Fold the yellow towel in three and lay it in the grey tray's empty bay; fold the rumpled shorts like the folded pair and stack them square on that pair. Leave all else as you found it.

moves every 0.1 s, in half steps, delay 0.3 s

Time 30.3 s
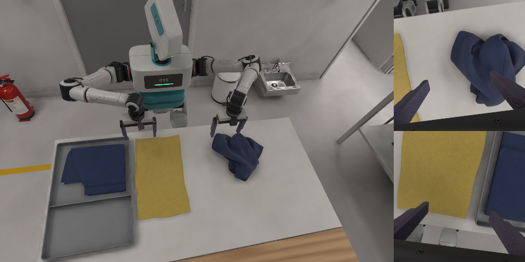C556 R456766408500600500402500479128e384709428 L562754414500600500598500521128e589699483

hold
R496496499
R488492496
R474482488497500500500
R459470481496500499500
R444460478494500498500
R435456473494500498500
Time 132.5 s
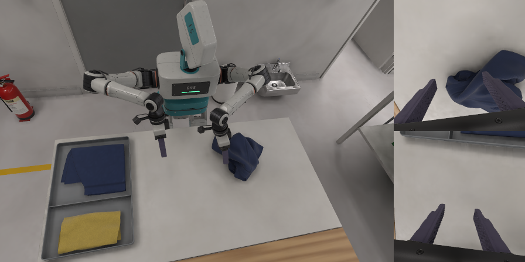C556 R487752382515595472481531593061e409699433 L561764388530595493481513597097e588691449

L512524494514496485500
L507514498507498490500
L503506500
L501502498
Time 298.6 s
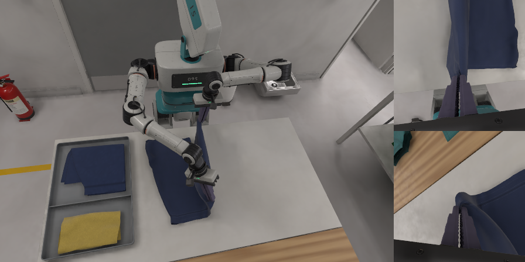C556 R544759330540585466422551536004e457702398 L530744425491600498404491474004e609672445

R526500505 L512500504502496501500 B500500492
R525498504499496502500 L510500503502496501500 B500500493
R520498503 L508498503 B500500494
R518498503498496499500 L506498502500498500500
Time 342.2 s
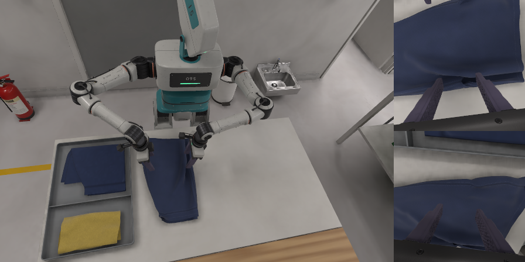C556 R473778380521598503486500599069e398705421 L516778386479598497485500599069e597708422

R502532501e501502498 L498532499
R500542500 L498544499
R501552498 L498552499
R503556500 L496554499e491520496
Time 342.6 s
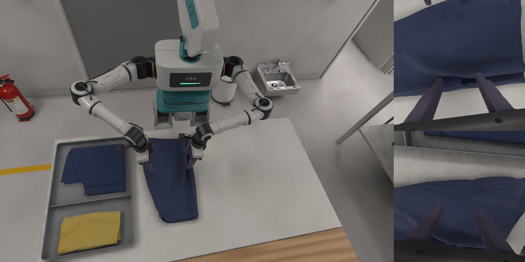C556 R473782380521598503486500599069e398705421 L516782386479598497485500599069e597710422

R503554500 L497554498498502499500
R501548498 L497548498
R500534500499500502500 L497534500
R500520500 L500520500
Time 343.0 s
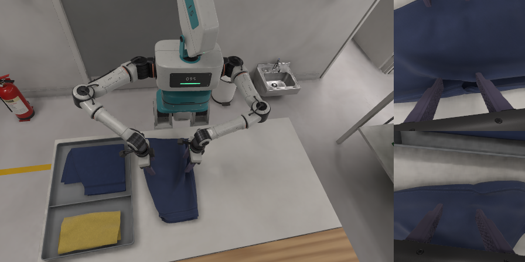C556 R473793379521598503486500599069e400710419 L515793385480598497486500599069e595715421

R500508500 L500510500
R500504500
hold
hold
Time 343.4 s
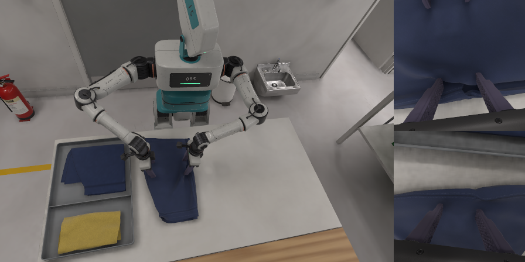C556 R473798379520598503486500599069e400712418 L515798385480598497486500599069e594718421

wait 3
R500502500 L500504500
R500506500 L500506500
R500510500 L500508500
R500510500 L500510500
R500510500 L500508500
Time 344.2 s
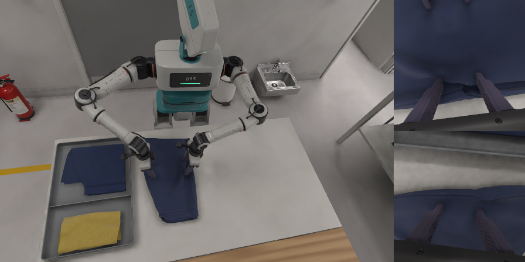C556 R473799379520598503486500599069e400712418 L515799385480598497486500599069e594718421

R500510500 L500506500
L500508500
hold
hold
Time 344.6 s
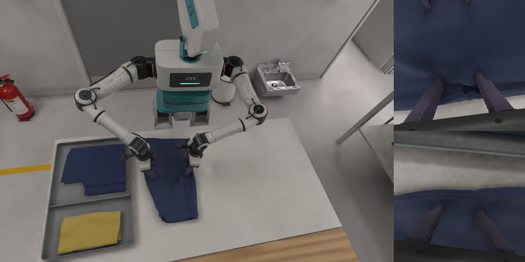C556 R473800379520598503486500599069e401713418 L515800385479598497486501599069e594719421

R500510500500500500494 L500508500501500498494
hold
R500508500
hold
hold
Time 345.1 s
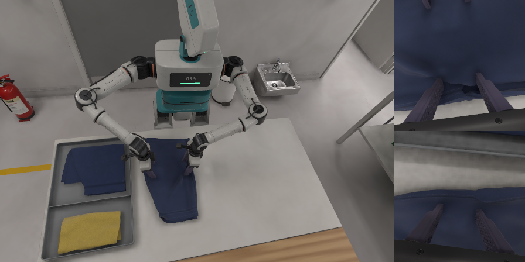C556 R473800379520598503486500599069e401713418 L515800385480598497486500599069e594719421

hold
hold
hold
R500508500500500500493 L502508501502500501493
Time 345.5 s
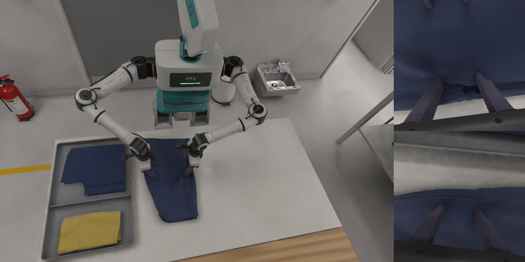C556 R474800379520598503486500599063e401713418 L515800385480598497486500599063e594719421

hold
L502510501
R499510502
R499510502498500499493 L502508501501500498493
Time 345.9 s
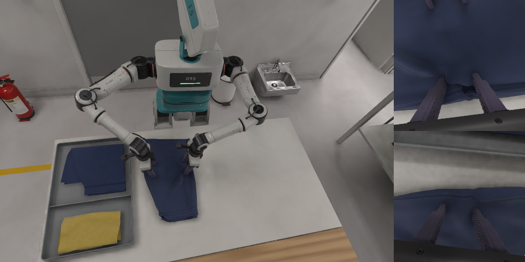C556 R474800379520598503486500599057e401713418 L515800385479598497486500599057e594719421

hold
R498508499 L502510501
R498510499
R498510499500500500494 L502510501500500500493
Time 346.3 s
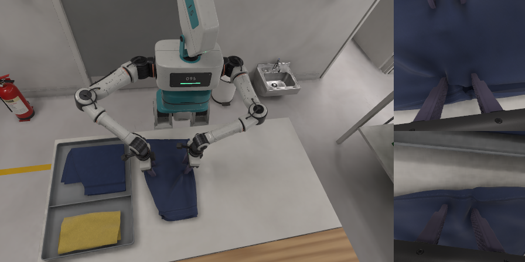C556 R474800379520598502486501599050e401713418 L515800385480598497486500599050e594719421

hold
R498508499 L502508501
hold
R498508499500500500493 L502510501503500500494
hold
